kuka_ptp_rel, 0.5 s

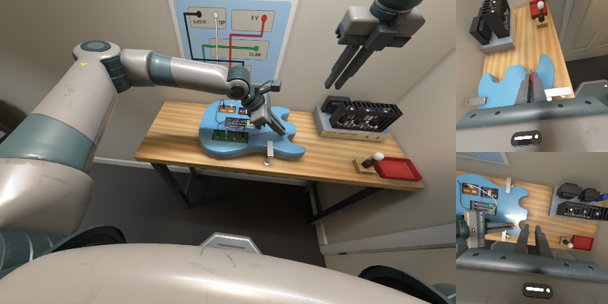R joints 106 46 -79 110 -82 102 -115, 583 -243 283, 21 0 -98, 0 -100 0, 17. L joints 92 21 -98 108 85 -39 -2, 556 -142 100, 7 -68 -73, -100 -2 -8, 8. Torso joints 667. Base. Camera 128 8 531, 57 7 -82, 12 -99 0

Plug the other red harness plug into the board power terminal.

R: PTP_REL {A1 0.00, A2 -0.05, A3 0.00, A4 -0.07, A5 0.00, A6 0.02, A7 -0.03}
L: PTP_REL {A1 12.25, A2 -2.22, A3 -5.01, A4 9.05, A5 -10.60, A6 -13.07, A7 -3.01}
L: GRIP(0.0)
